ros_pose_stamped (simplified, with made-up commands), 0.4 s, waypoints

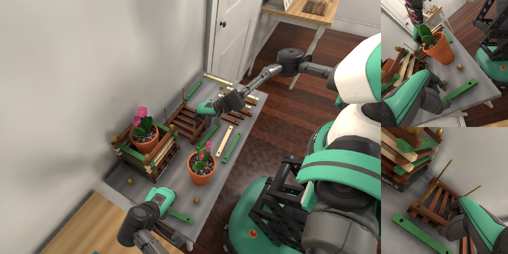R 525 52 842, 4 0 -100, 100 7 4, 12, tips 15 28 125, 15 66 126, 6 44 74, -10 40 65, -22 40 58. L 410 414 841, -1 0 -100, -25 97 1, 11, tips 15 -29 124, 15 -65 125, 6 -43 74, -10 -40 66, -21 -39 60. Base. Camera 242 513 1514, 37 -49 -79, -80 -60 0
right_pose: {position: {x: 0.5252, y: 0.0521, z: 0.8424}, orientation: {x: 0.682, y: 0.731, z: 0.014, w: 0.011}}
right_gripper: {position: 0.0118}
right_thumb: {thumb_x: 0.0151, thumb_y: 0.0283, thumb_z: 0.1247}
right_index: {index_x: 0.0154, index_y: 0.0661, index_z: 0.1255}
right_middle: {middle_x: 0.0059, middle_y: 0.0441, middle_z: 0.0745}
right_ring: {ring_x: -0.0099, ring_y: 0.0402, ring_z: 0.0651}
right_little: {little_x: -0.0220, little_y: 0.0397, little_z: 0.0583}
left_pose: {position: {x: 0.4095, y: 0.4140, z: 0.8409}, orientation: {x: 0.125, y: -0.992, z: -0.002, w: 0.003}}
left_gripper: {position: 0.0106}
left_thumb: {thumb_x: 0.0149, thumb_y: -0.0285, thumb_z: 0.1245}
left_index: {index_x: 0.0152, index_y: -0.0649, index_z: 0.1254}
left_middle: {middle_x: 0.0063, middle_y: -0.0433, middle_z: 0.0744}
left_ring: {ring_x: -0.0098, ring_y: -0.0403, ring_z: 0.0665}
left_little: {little_x: -0.0209, little_y: -0.0394, little_z: 0.0595}
base: {forward: 0.0000, left: 0.0000, turn_left: 0.000}

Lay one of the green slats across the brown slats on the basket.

right_pose: {position: {x: 0.5252, y: 0.0523, z: 0.8495}, orientation: {x: 0.681, y: 0.732, z: 0.014, w: 0.011}}
right_gripper: {position: 0.0119}
right_thumb: {thumb_x: 0.0152, thumb_y: 0.0281, thumb_z: 0.1245}
right_index: {index_x: 0.0153, index_y: 0.0657, index_z: 0.1255}
right_middle: {middle_x: 0.0058, middle_y: 0.0434, middle_z: 0.0740}
right_ring: {ring_x: -0.0099, ring_y: 0.0402, ring_z: 0.0659}
right_little: {little_x: -0.0209, little_y: 0.0387, little_z: 0.0599}
left_pose: {position: {x: 0.4099, y: 0.4141, z: 0.8410}, orientation: {x: 0.129, y: -0.992, z: -0.002, w: 0.003}}
left_gripper: {position: 0.0109}
left_thumb: {thumb_x: 0.0149, thumb_y: -0.0284, thumb_z: 0.1245}
left_index: {index_x: 0.0149, index_y: -0.0654, index_z: 0.1254}
left_middle: {middle_x: 0.0064, middle_y: -0.0431, middle_z: 0.0746}
left_ring: {ring_x: -0.0099, ring_y: -0.0404, ring_z: 0.0661}
left_little: {little_x: -0.0211, little_y: -0.0394, little_z: 0.0590}
base: {forward: -0.0001, left: 0.0005, turn_left: 0.000}
